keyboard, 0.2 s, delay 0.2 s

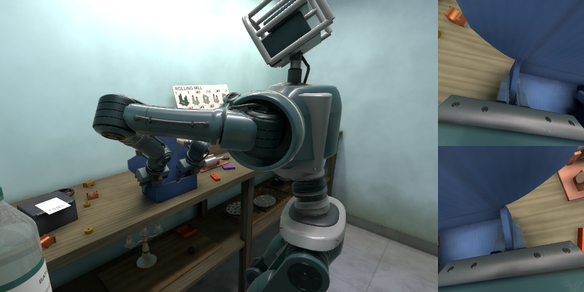R -151 428 994, -38 84 40, 72 -1 70, 9. L -278 415 867, -40 81 42, 72 0 70, 8. Base. Camera 449, 0 27 96, 100 0 0

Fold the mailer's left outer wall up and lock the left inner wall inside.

R> x9 L> f3 x4
